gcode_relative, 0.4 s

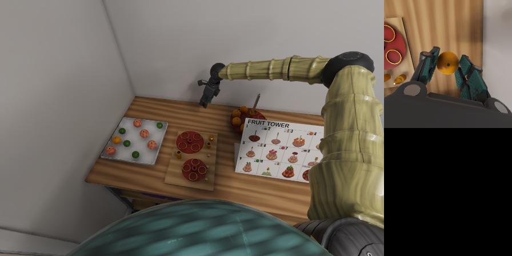R 867 -269 147, 18 19 -97, 72 -70 0, 45. Base. Head -13 50. Camera 126 -18 812, 63 -14 -76, -22 -98 0

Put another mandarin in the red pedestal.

G91 G1 X-11.2 Y-110.5 Z10.6 A0.0 B0.0 C0.0 S40.8
